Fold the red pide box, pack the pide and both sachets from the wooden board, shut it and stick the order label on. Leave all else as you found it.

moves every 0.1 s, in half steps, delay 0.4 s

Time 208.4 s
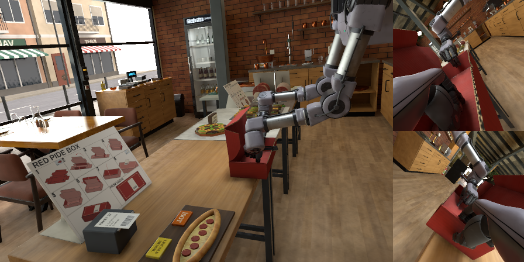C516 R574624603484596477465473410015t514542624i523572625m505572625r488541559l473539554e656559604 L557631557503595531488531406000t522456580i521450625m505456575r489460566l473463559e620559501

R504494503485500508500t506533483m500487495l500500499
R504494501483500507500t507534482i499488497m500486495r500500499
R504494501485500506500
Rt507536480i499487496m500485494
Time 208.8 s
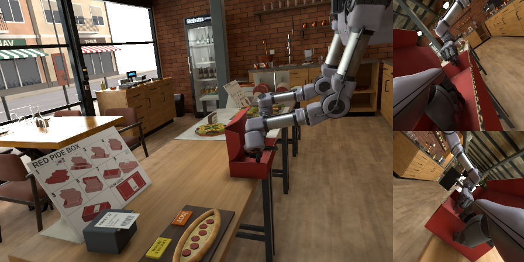C516 R574624603479592466467460414014t514541625i523571625m505571625r488542558l472540553e656558609 L557631557503595531488531406000t522456580i521450625m505456575r489460566l473463559e620559501

Li501490502
R502492498504500499500t508538479i499486496m500484493r500501499l500501499 Li501490502
R501494496513500494500 L516530499i501490502
R501496494522500491500 Li501490502
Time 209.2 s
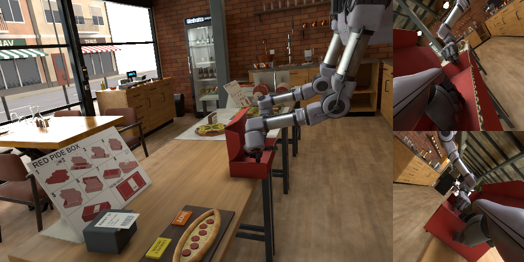C516 R574624603476587457468451419014t514541625i523570625m505571625r488542557l472540552e655557613 L557631557503595531488531406000t522456580i521451625m505456575r489460566l473463559e619559501

R499500492528500490500 Li501490502
R500502490530500489500 Li501490502
R501506492531500487500t508539478
R501510492526500488500
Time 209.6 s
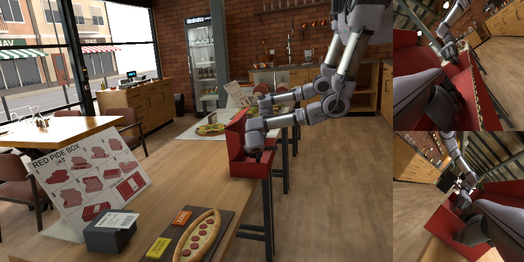C516 R574624603478590463467458416014t514542625i523570625m505570625r488543556l472540551e655558612 L557631557503595530488531406000t522456580i521450625m505456575r489460566l473463559e619558501

R503514494522500491500t508539477i499488497m500487496 Li501489502
R503518494519502493500t507538478
R503520494520502491500t505538478i499486496m500486496
R505522495520502491500
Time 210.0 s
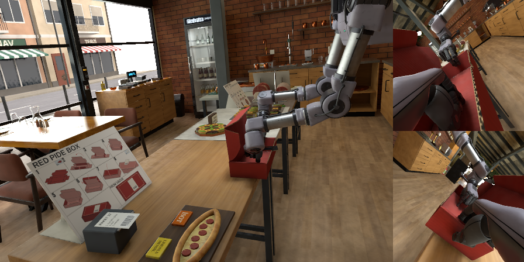C516 R574624602486597482465478409013t515541625i522569624m505569623r488543556l472540551e656559603 L557631558503595530488531406000t522456580i521451625m505456575r489460566l473463559e619558501

R505524497518500491500 Li501488502
R506526499513500494500
R506526499509502495500
hold
